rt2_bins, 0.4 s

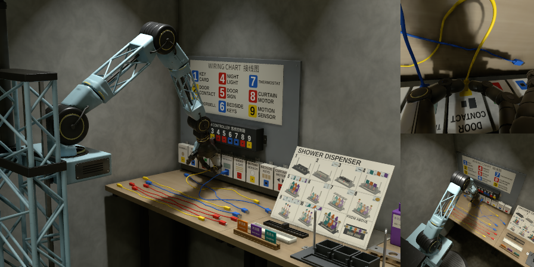R 849 42 71, 42 14 -90, 2 99 17, 7, tips 0 -18 157, 30 124 157, 0 12 159, -30 126 155. Base. Camera -884 -1632 700, 69 70 -18, 71 -70 0

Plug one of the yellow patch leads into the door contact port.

0 132 127 127 128 128 128 255 128 128 128 128 128 128 128 128 128 128 128 128 128 128 128
